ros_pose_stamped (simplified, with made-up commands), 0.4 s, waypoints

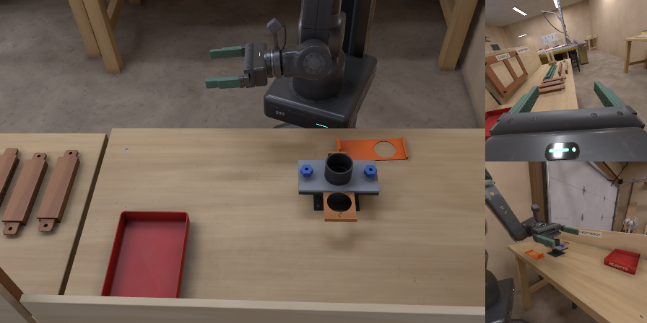R 385 -141 206, 41 -91 -7, -91 -40 -15, 110. Base. Camera 1144 349 972, -55 -31 -78, -43 90 -6
pose: {position: {x: 0.3852, y: -0.1406, z: 0.2055}, orientation: {x: 0.583, y: -0.441, z: 0.599, w: 0.326}}
gripper: {position: 0.1100}
base: {forward: 0.0000, left: 0.0000, turn_left: 0.000}

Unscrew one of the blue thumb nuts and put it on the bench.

pose: {position: {x: 0.3868, y: -0.1431, z: 0.2045}, orientation: {x: 0.584, y: -0.442, z: 0.598, w: 0.326}}
base: {forward: -0.0050, left: 0.0095, turn_left: 0.000}
